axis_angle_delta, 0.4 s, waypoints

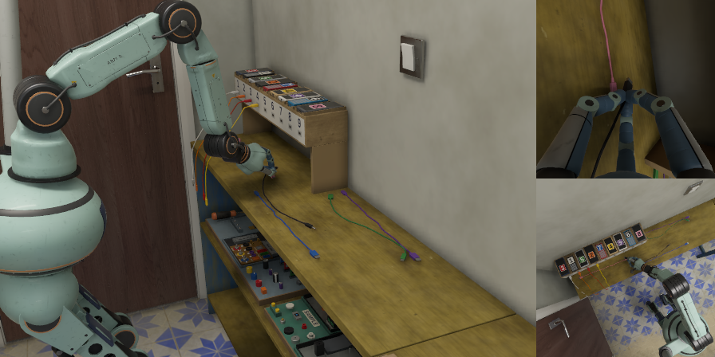R 593 100 800, 74 39 -55, 65 -63 42, 0, tips 0 -7 147, 6 3 146, -8 6 147. Base. Camera -126 -1476 1460, 38 85 -37, 90 -43 -5

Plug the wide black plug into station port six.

position: -4.8 1.4 14.0; rotation: 0.03 -0.28 -0.96 12.0; thumb: 0.0 0.7 -0.3; index: -0.7 -0.4 -0.4; middle: 0.8 -0.5 -0.4
base: 0.0 0.0 0.0
